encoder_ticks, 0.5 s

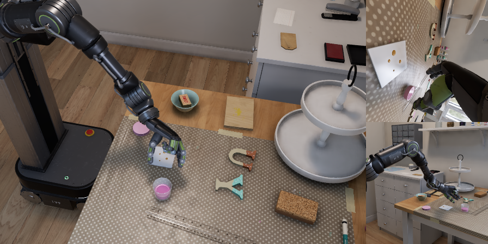R joints 121 16 0 85 52 37 -105, 606 -362 70, 6 -79 -61, 99 10 -4, 73, tips 16 5 113, 26 94 112, 7 95 114, -12 46 64, -26 44 58. Torso joints 712. Camera 775 -1002 953, -13 67 -73, 98 21 2
3421,2225,2048,3014,2637,2466,857,73,16,5,113,26,94,112,7,95,114,-12,46,64,-26,44,58,712

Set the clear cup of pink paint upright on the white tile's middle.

3330,2264,2037,2917,2575,2426,894,73,16,5,113,26,94,112,7,95,115,-12,47,63,-26,44,58,712
